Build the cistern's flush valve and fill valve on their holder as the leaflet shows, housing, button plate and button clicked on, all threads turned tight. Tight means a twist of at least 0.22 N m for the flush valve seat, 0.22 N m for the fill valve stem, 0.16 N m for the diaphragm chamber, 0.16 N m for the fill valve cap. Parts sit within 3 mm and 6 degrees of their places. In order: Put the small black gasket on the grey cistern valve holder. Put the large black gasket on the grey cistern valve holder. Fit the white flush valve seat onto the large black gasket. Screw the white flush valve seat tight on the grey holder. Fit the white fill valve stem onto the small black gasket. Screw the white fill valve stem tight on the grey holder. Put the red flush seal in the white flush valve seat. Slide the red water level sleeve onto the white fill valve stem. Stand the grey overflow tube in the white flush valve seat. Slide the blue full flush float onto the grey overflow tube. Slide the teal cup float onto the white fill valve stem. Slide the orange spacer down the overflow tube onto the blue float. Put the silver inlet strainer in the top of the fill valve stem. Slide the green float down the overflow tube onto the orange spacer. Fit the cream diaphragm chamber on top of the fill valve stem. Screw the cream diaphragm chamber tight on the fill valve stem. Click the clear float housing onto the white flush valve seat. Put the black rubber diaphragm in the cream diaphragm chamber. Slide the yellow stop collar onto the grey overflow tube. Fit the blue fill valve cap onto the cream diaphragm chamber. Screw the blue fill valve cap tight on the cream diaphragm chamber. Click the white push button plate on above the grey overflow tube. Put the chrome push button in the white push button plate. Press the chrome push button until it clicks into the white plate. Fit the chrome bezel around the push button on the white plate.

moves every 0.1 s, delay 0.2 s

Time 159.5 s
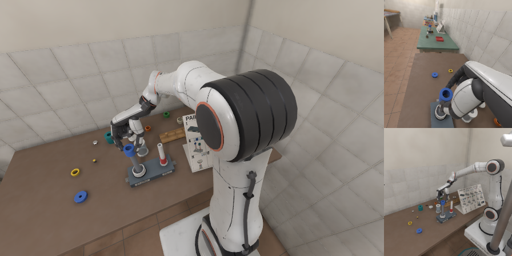C545 R436627346494591459401499512022t521536676i522595677m509564590r485560580l469560572e517533289

R501540500500500501500
R501539499
R501536499
R501531499
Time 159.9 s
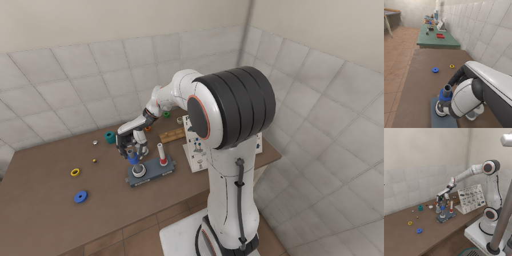C545 R436643346494590458401499512022t523536676i522595677m509564589r486561579l469560572e514535295

R501526499
R502521500
R501518500
R501513500
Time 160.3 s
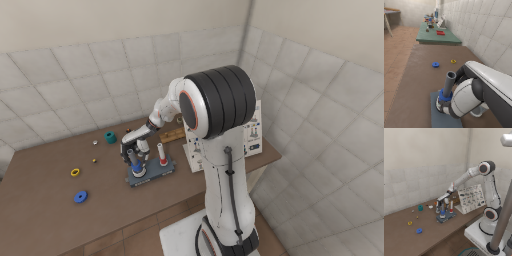C545 R436656346494590458401499512022t523536676i522595677m509564589r486561579l469560572e511537301

R501509499t500506499i500494499
Rt500502500i500498500
R501501499500499500500t500499500i500501500
Rt500499500
